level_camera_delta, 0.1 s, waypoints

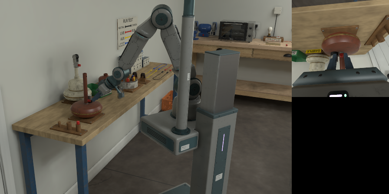R -263 546 1520, -64 72 26, -37 1 -93, 23. Base. Camera 667, 1 33 94, 100 -2 0

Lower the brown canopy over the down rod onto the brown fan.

R514492529500500500502 B500500500
